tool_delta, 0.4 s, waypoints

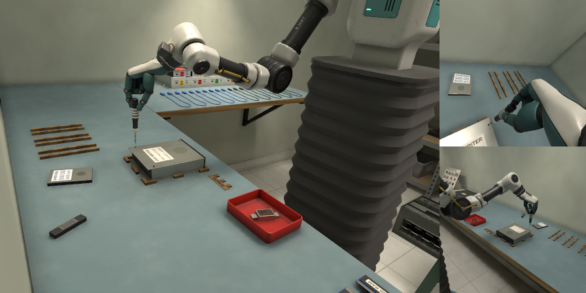R -204 258 840, -14 99 -5, -96 -12 25, 2, tips 22 36 125, 15 62 125, 6 43 66, -9 41 58, -20 38 54. Base. Camera 1226, 4 40 92, 100 -9 0

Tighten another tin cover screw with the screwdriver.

R499505499508511412498t499512496i502488496m500500501r500500500l499501500 B500500499
